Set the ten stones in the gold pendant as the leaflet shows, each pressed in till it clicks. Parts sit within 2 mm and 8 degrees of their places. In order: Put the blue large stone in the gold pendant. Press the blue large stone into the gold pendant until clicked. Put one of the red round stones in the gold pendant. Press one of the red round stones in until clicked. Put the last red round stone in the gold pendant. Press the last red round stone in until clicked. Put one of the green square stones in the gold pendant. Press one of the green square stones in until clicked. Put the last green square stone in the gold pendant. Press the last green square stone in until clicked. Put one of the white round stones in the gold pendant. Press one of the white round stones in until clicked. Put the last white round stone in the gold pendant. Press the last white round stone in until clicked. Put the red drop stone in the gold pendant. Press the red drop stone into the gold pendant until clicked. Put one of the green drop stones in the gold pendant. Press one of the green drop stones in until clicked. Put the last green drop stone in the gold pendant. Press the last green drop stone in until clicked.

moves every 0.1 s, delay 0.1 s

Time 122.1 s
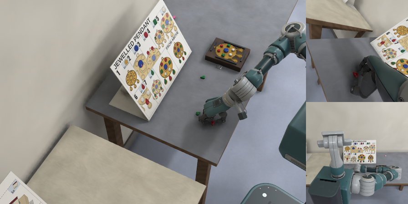C555 R552870484500600500400500496015t517526606i517568607m506543574r490540566l479539559e634813544

R500502499
hold
R500501498
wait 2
R500500499t500503500i500498501
R500499499t500505500i500496501
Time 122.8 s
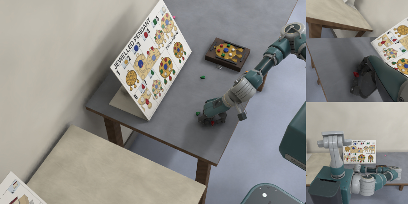C555 R552870484500600500400500496015t517526606i517568607m506543574r490540566l479539559e634814544

hold
Ri500495500
Ri500495500
Rt500501500i500495500
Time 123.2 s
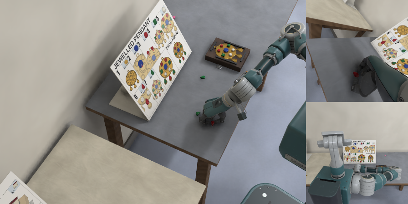C555 R552870484500600500400500496008t517531606i518563608m507543574r490540566l479539559e634813544

Rt500502500i500495500
Rt500503500i500495500
Rt500504500i500495500
Rt500500499i500499499
Rt501502498i501497498m500500498r500501498l500500498
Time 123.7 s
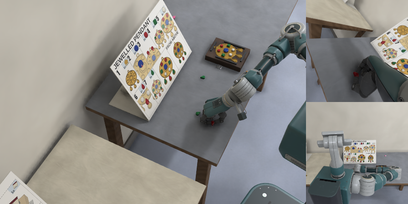C555 R551870484500600500400500496003t517532607i518558608m507543574r490540566l479539559e634813544

Rt501503497i501496497m500500497r500500497
Rt501505498m500500497l501500497
Ri501495498m500500497r500500497
Rm500500497r500500497l501501497
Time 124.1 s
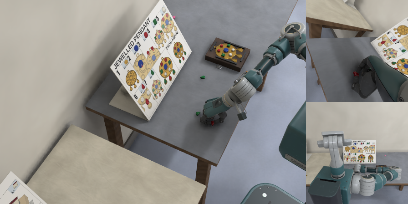C555 R552870484500600500400500496003t518533606i519558608m507544572r490540564l479539557e634813544

Rm500500497
Rm500500497r500500497l500500498
R500500498m500500497l500500498
Rm500500497r500500497l500500498
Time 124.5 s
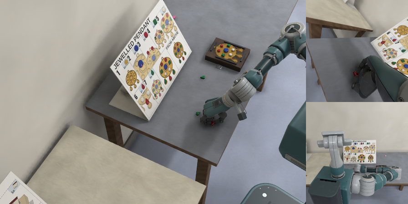C555 R552870484500600500400500496002t518534606i519558608m507544568r491540561l479540554e634813544

hold
Rm500500497r499501498l500501499
hold
hold
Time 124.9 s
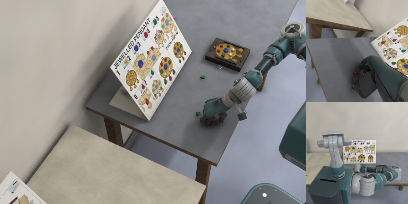C555 R552870484500600500400500496002t518534606i519558608m507544564r490540558l479540552e634814544

R500494499m500501499r500501499l500501499
R501487501500501500500
R504480507500506500500
R508477515500511500500r500501499e512486505
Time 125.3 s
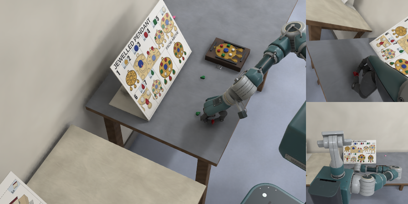C555 R552867484500600500400500497003t518534606i519558608m507544563r490541557l478541551e634812544

R514478526500518500500e520485505
R518481534500524500500e527487505
R520485537500526500500
R519488537501526499500
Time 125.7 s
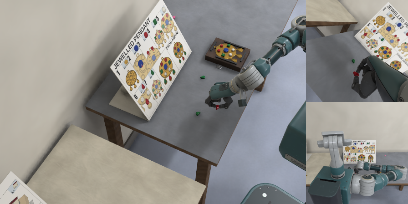C555 R558857497499600499404500527003t518534606i519558608m507545563r490542556l478542551e642807546

R519492537501527499500
R519493537501527500500
R520495537500526500500
R520496537500526499500e518492499
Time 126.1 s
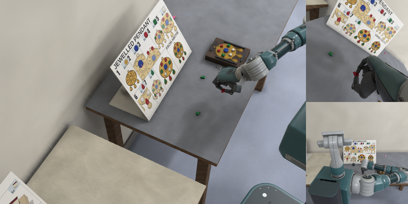C555 R566854515499600500422500563003t518534606i519558608m507545563r490542556l478542551e652804547

R520498537501527499500
R519498537501526500500
R519499537501526500500
R520500536501527499500
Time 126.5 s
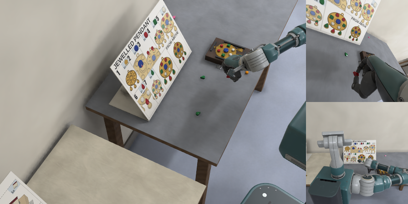C555 R574853532499600500453500588003t518534606i519558608m507545563r490542556l478542551e660802547

R520501536500527499500
R519502537500526500500e509495499
R519504537501526500500
R519505536501525499500
